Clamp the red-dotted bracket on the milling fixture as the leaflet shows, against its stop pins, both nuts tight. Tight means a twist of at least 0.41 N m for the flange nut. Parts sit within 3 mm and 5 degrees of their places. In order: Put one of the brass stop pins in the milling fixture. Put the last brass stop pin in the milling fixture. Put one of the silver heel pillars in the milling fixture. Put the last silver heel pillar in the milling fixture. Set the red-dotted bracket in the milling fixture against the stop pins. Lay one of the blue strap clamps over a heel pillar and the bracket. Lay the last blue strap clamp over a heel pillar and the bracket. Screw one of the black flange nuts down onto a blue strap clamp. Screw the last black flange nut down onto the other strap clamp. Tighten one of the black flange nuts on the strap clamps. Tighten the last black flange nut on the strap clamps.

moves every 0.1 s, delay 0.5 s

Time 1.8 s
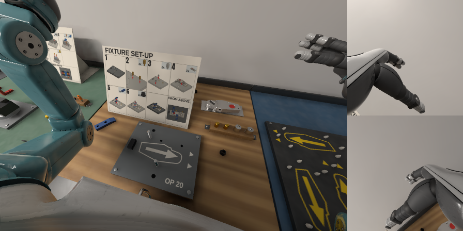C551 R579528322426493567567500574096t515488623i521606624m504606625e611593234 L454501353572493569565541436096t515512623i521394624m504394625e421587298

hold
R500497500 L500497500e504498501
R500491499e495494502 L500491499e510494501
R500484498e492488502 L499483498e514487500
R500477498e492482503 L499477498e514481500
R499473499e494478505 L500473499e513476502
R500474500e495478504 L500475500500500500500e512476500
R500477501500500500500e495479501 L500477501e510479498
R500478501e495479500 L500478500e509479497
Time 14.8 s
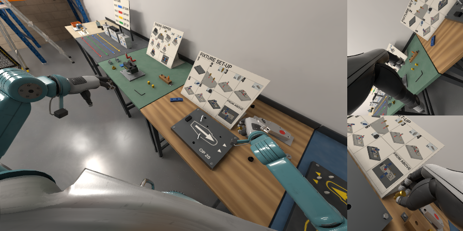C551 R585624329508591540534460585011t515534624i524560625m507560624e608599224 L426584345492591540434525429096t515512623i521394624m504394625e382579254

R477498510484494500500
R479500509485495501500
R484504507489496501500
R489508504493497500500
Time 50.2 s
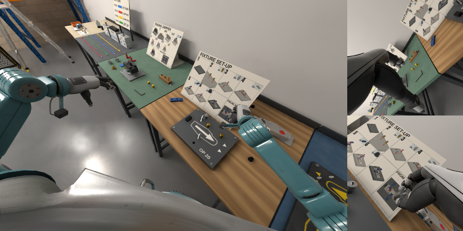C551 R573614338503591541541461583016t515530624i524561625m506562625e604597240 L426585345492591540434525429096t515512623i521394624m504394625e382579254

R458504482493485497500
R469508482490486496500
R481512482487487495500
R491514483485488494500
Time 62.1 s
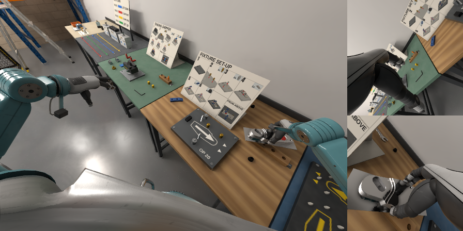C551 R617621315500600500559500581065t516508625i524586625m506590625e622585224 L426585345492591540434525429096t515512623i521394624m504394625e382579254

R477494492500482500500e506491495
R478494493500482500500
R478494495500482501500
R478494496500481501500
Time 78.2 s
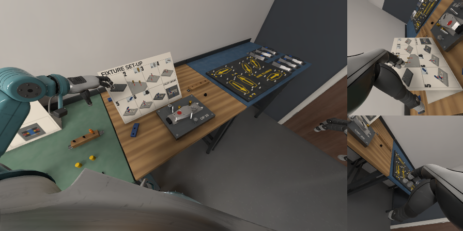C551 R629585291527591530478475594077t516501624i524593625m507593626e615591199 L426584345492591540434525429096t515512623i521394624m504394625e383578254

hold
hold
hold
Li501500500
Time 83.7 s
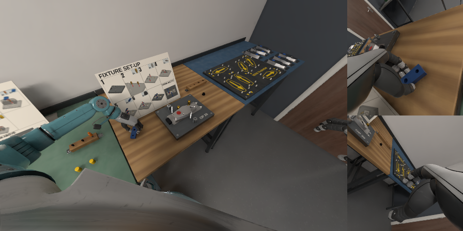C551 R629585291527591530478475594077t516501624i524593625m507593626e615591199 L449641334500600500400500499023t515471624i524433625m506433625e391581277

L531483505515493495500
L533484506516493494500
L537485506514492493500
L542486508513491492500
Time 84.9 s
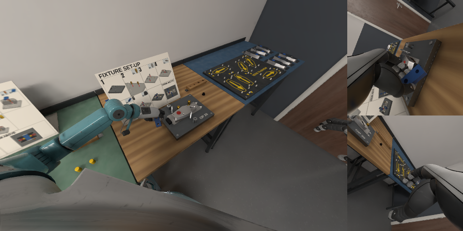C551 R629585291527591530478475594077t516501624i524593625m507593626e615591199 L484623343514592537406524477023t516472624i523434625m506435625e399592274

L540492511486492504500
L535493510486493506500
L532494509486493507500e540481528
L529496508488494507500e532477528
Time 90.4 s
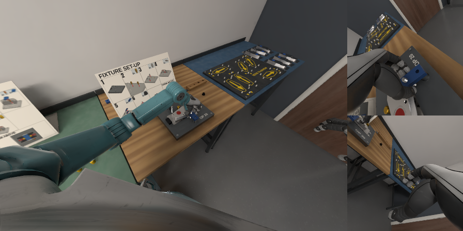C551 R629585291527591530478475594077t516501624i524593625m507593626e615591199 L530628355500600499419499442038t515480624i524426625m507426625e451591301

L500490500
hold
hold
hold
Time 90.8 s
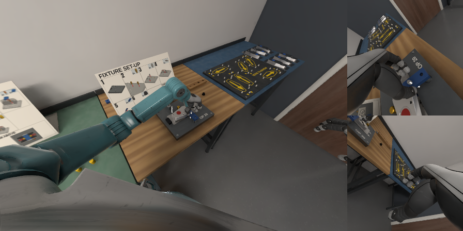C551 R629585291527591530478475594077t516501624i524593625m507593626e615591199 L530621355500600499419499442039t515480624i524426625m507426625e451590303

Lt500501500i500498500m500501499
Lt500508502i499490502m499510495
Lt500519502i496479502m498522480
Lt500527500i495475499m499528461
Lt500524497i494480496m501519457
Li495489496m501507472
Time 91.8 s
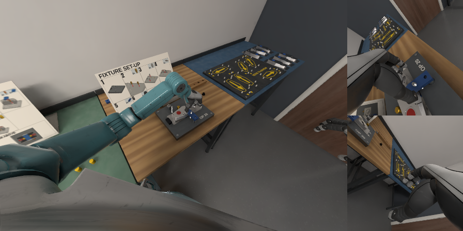C551 R629585291527591530478475594077t516501624i524593625m507593626e615591199 L530617355500600499419499442059t515502625i520402627m505454594e452588304

L476496496503498498500t500489501i499511500
L461495494505497498500t500486501
L451494493506497498500t500487500i500506499
L447493492506496497500t500488500i500507499
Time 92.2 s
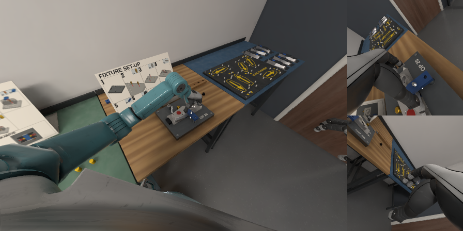C551 R629585291527591530478475594077t516501624i524593625m507593626e615591199 L530617355500600499419499442070t515512623i516398625m506457575e452588304

L445493491506496497500t500487500i500512500
L445493491506496497500t500488500i500512500
L445492492506496497500t500496500i500503500m500500499
L445493492506495497500t501489499i501509499m500500497
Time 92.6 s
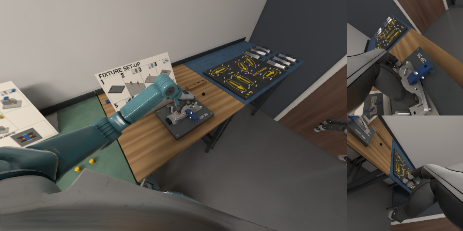C551 R629585291527591530478475594077t516501624i524593625m507593626e615591199 L518615353503600505421505439052t515500624i515409626m506456575e442591301

L445494492506495497500t500499500i500502500m501500500
L445494492505495497500t500497500i500506500m500500501
L445494493504494497500t500502500i500498500
L445495494503493497500
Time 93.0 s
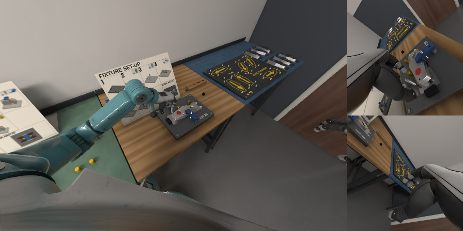C551 R629585291527591530478475594077t516501624i524593625m507593626e615591199 L494612350507599515425515436031t515485624i515421625m506456575e419593292

L445495494503492498500
L446496494502491498500e472471461
L446497495500490498500e483482461
L444498497499488498500
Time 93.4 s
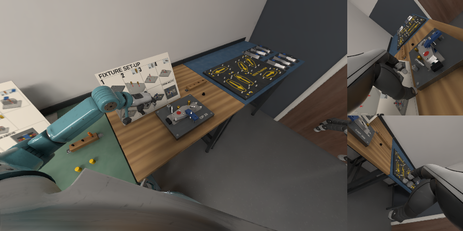C551 R629585291527591530478475594077t516501624i524593625m507593626e615591199 L471609347510597524431524432025t515481624i515426625m506457574e396587277

L443499498498487498500
L443500498496485498500
L443502500495484498500
L445504504495483498500
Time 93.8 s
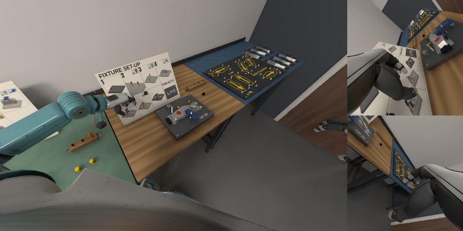C551 R629585291527591530478475594077t516501624i524593625m507593626e615591199 L447606344511595529441530425027t515482624i515424625m506456574e380573261

L447507508494482497500
L451509514495481496500
L456512520496481495500
L462514526496482494500
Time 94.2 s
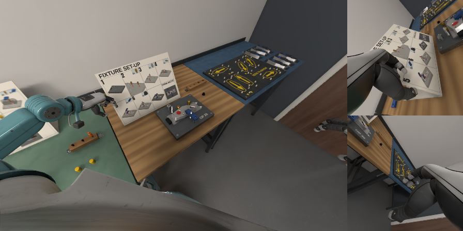C551 R629585291527591530478475594077t516501624i524593625m507593626e615591199 L423605343509596528458529414027t515482624i515424625m506456574e378570246

L467517531497482493500
L473519536498483491500
L478522540498483490500
L481523543498483491500
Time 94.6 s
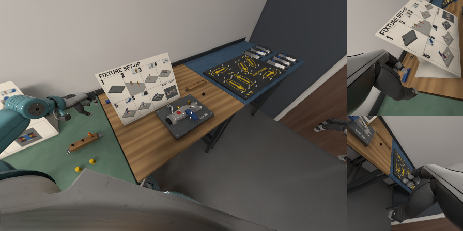C551 R629585291527591530478475594077t516501624i524593625m507593626e615591199 L401608348508597523484524404027t515482624i515424625m506456574e378572242

L484524545498484490500
L487524546497484490500
L490523547497483490500
L497521545497484492500
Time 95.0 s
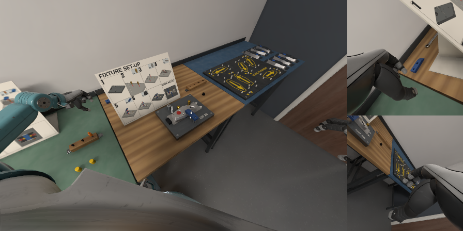C551 R629585291527591530478475594077t516501624i524593625m507593626e615591199 L388616361515597521511520403027t515482624i515424625m506456574e379572253

L506519541496485493500
L515514535495487496500
L522508527496489499500
L519503517497492500500
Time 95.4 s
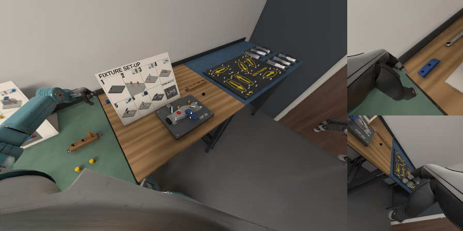C551 R629585291527591530478475594077t516501624i524593625m507593626e615591199 L381626380525594522537511408027t515482624i515424625m506456574e386576273

L510501507
hold
hold
hold
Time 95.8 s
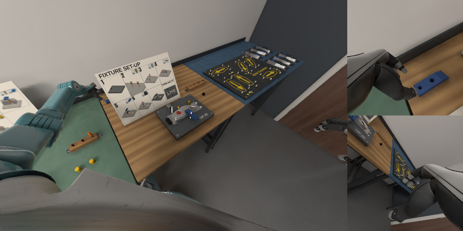C551 R629585291527591530478475594077t516501624i524593625m507593626e615591199 L384633396530593521556501417027t515482624i515424625m506456574e402577295

L510507498
L518515496
L517518498
L511516501
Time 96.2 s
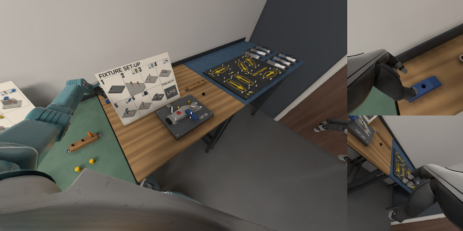C551 R629585291527591530478475594077t516501624i524593625m507593626e615591199 L388633399529594521560499420027t515482624i515424625m506456574e407576300

L505509502
hold
hold
hold
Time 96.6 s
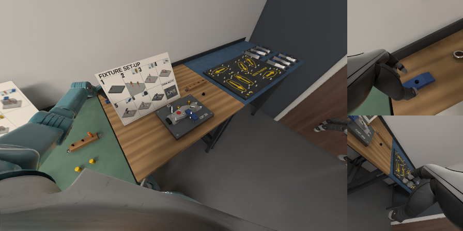C551 R629585291527591530478475594077t516501624i524593625m507593626e615591199 L393637398528594521560500420027t515482624i515424625m506456574e408579298

Lt500495500i500505500
Lt500489500i500510500
Lt500489500i500511500
Lt500496500i500505500
Lt500497499i500503499m500500499
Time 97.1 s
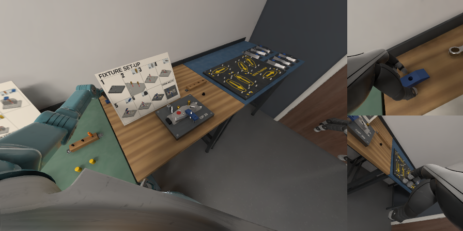C551 R629585291527591530478475594077t516501624i524593625m507593626e615591199 L395641399528594521560500420027t515482624i515424625m506456574e410580299

Lt501489497i502510497m500500497
Lt502481494i503518494
L500500500m500500497
L498496500t502480494i502519494m500500497
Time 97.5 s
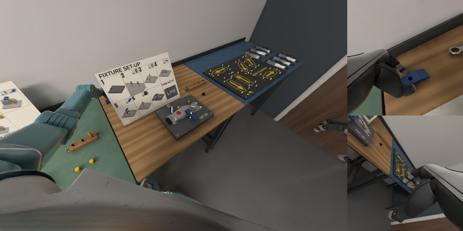C551 R629585291527591530478475594077t516501624i524593625m507593626e615591199 L395641399528594521560500420014t515474624i515433625m506456574e410580299

L495489499t501481494m500500497
L489484499m500500497
L483483498t502481494m500500497
L484487499
Lm500500497
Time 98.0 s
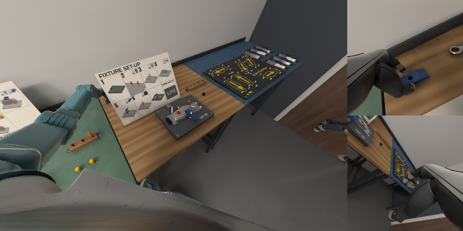C551 R629585291527591530478475594077t516501624i524593625m507593626e615591199 L395641399528594521560500420011t516472623i517434625m506456571e410580299

hold
L500499500
Lt503481494m500499498
L494501496502502501500
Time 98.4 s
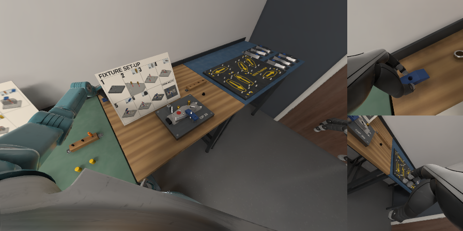C551 R629585291527591530478475594077t516501624i524593625m507593626e615591199 L390635398528594521560500420011t515472624i516434625m506456567e407578298

L484504488505505502500
L480502478506507504500
L486494469507509507500
L495487462506511509500
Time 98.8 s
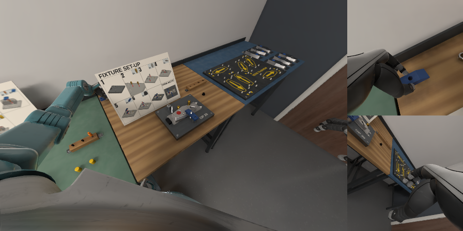C551 R629585291527591530478475594077t516501624i524593625m507593626e615591199 L388634398528594521560500420011t515472624i516435625m506456564e406577298

L503481456505512511500
L508478454505512513500
L511476453505512514500
L514475454504512514500
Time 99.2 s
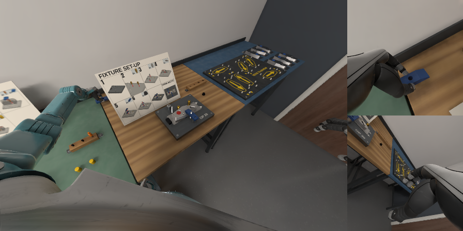C551 R629585291527591530478475594077t516501624i524593625m507593626e615591199 L382635391526593525554508416012t515472624i516435625m506455563e401580291

L519475455502513514500
L524478457501514513500
L532481462500515511500
L539484468499515509500
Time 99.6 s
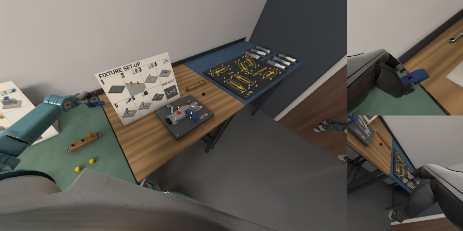C551 R629585291527591530478475594077t516501624i524593625m507593626e615591199 L383627373513595530536523410012t515472624i516435625m506455563e385578267

L545489476498515506500
L549493483497514504500
L552497489496514502500
L554499494496513499500e496493523
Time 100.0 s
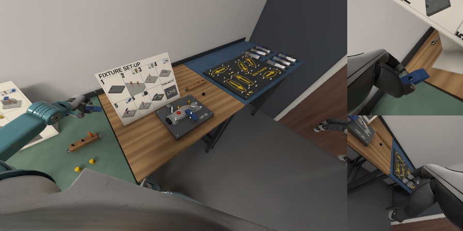C551 R629585291527591530478475594077t516501624i524593625m507593626e615591199 L392617354500595532511532406012t516472624i516435625m506455563e379573247

L555501499496513497500e497493531
L554502502496512497500e499494537
L554502504496512497500
L553502506496512497500e509505540
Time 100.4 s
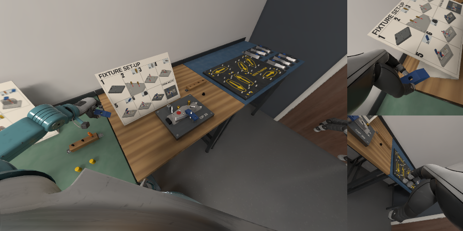C551 R629585291527591530478475594077t516501624i524593625m507593626e615591199 L412613344498596529488529405012t516472624i516435625m506455563e378571241

L551502509495513496500e518519537
L551502511494513496500
L552501514493514496500
L553499518492515497500
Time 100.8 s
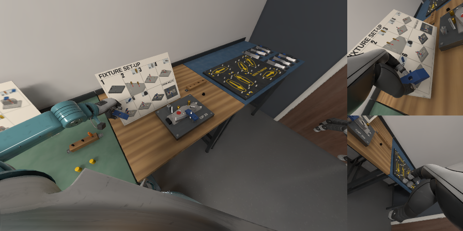C551 R629585291527591530478475594077t516501624i524593625m507593626e615591199 L436614344506597523471524407012t516472624i516435625m506455563e377568254

L552499522491515497500
L550498524490515497500
L547498526489515497500
L544498527488515496500
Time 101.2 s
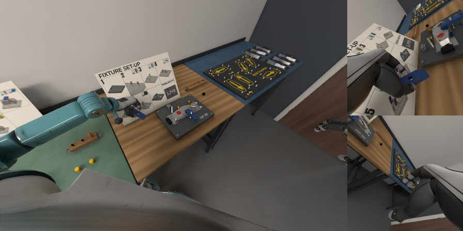C551 R629585291527591530478475594077t516501624i524593625m507593626e615591199 L459616347513598513455518413012t516472624i516435625m506455563e384575270

L540499527489514496500
L536501524491512496500
L527505518493509497500
L518507512495506498500
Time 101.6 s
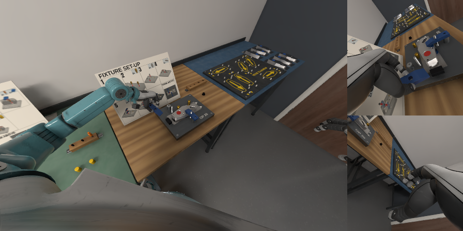C551 R629585291527591530478475594077t516501624i524593625m507593626e615591199 L480616356518598495437507423012t516472624i516435625m506455563e402583289

L508505506
hold
hold
hold
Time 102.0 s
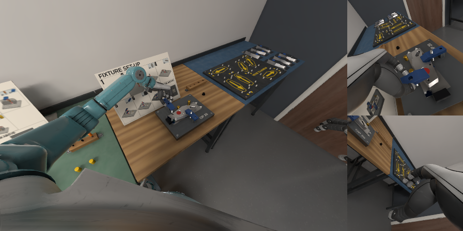C551 R629585291527591530478475594077t516501624i524593625m507593626e615591199 L497616366520595475422500437012t516472624i516435625m506455563e424581305

L500504500500501500500
L500507499500503500500
L500506499
L499504500
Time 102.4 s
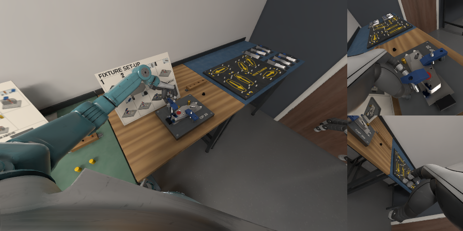C551 R629585291527591530478475594077t516501624i524593625m507593626e615591199 L500618368521594471420499440012t516472624i516435625m506455563e432580309

hold
L500501500
L500502500
hold
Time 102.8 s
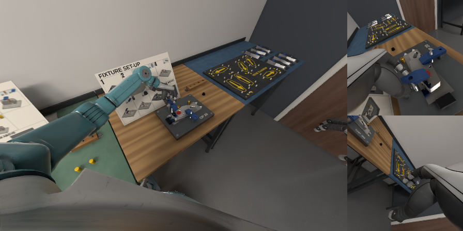C551 R629585291527591530478475594077t516501624i524593625m507593626e615591199 L500620368520594471419499442012t516472624i516435625m506455563e432580309

L500500500
hold
hold
L500500500
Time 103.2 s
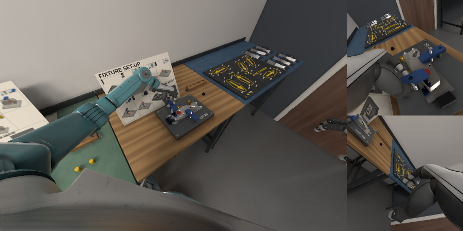C551 R629585291527591530478475594077t516501624i524593625m507593626e615591199 L500621368520594471419499442012t516472624i516435625m506455563e433580309

L500502500
L500504500
L500505500
L500505500
L500505500
L500504500
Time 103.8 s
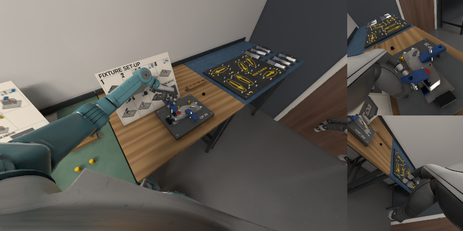C551 R629585291527591530478475594077t516501624i524593625m507593626e615591199 L500622368520594471419499442012t516472624i516435625m506455563e433581309

L500503500
L500503500
L500503500
L500503500
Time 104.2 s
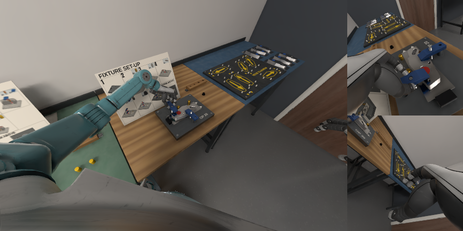C551 R629585291527591530478475594077t516501624i524593625m507593626e615591199 L500624368520594471419499442012t516472624i516435625m506455563e433581308

L500503500
L499502500
hold
L500500500
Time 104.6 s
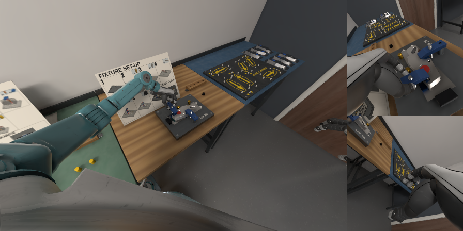C551 R629585291527591530478475594077t516501624i524593625m507593626e615591199 L500626368520594471419499442012t516472624i516435625m506455563e434582308

L500500500
hold
Ri499500500m500499499
Rt500497500i498504500m499487497
Rt500492500i495508500m498464482
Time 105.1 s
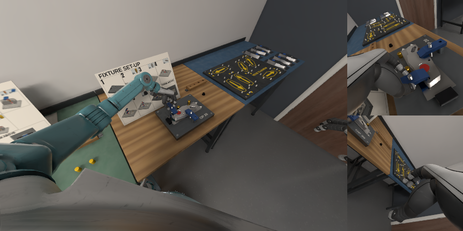C551 R629585291527591530478475594077t516501624i524593625m507593626e615591199 L500627368520594471419499442012t516472624i516435625m506455563e434582308

Rt499489499i493511499m499458464
Rt500491498i494508498m501468455
Rt500495499
hold
Rt500499500m500499495
hold
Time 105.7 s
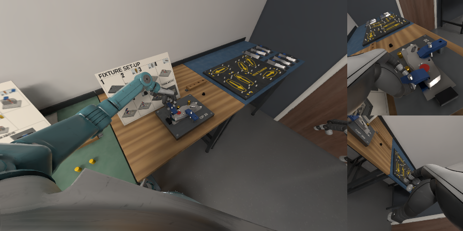C551 R629585291527591530478475594073t515495624i520600625m505566615e615591199 L500627368520594471419499442012t516472624i516435625m506455563e434582308

Rm500500499
Rt500505501i499488502 L500501500t502490498i501509498
Rt500511501i499483502 Lt500501500i500501500
Rt500511501i500484501 Li500499500
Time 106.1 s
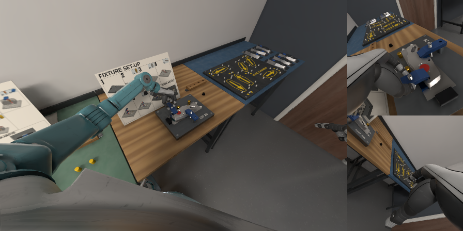C551 R629585291527591530478475594072t515488623i516606624m506544575e615591199 L500627368520594471419499442012t516472624i516435625m506455563e434582308

Rt500513500i500489500 Lt500501500i500499500
Rt500512500i500489500 Lt500501500i500498500
Rt500512500i500488500 Lt500502500i500497500
Rt500512500i500488500 Lt500506500i500494500m500501504
Rt500511500i500495500 Lm500502507
Rt500510500i500495500 Li499497500m500502507
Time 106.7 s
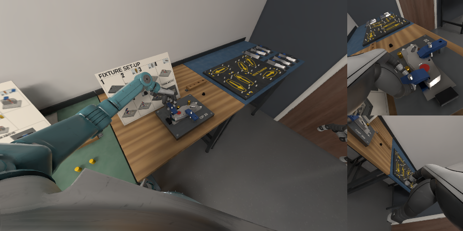C551 R629585291527591530478475594054t515498624i515590626m506544574e615591199 L500627368520594471419499442014t516474624i516433625m506455563e434582308

Rt500500499i500496500 Lm500500506
Rt501511498i502482496m500500498 Lt499501500m500499505
Rt500502500i500498500m500500501
Rt500503501m500500501
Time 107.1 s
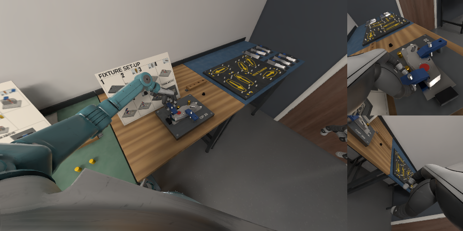C551 R629585291527591530478475594033t515512624i515576626m506544574e615591199 L500628368520594471419499442019t516476624i516430625m506456564e434582308

Rm500500501
R503503505500500501500 L498492499501500500500
R509509513500499502500 L494479497503500500500
R515515521499497503500i500501500 L485472495508500500500
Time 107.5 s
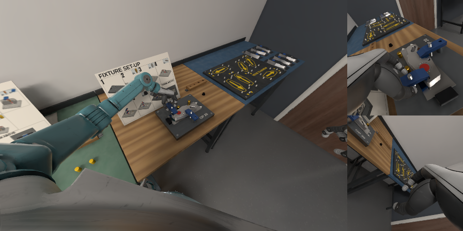C551 R629585291527591530478475594020t515520624i516567625m506544574e615591199 L500628368520594471419499442023t516480624i515427625m506457572e434582308

R519521527499497504500 L474475491514499501500
R521524530499497504500 L467479487517499501500
R520527530499497503500 L465482486518499501500
R520528529498498502500 L466483486518499501500
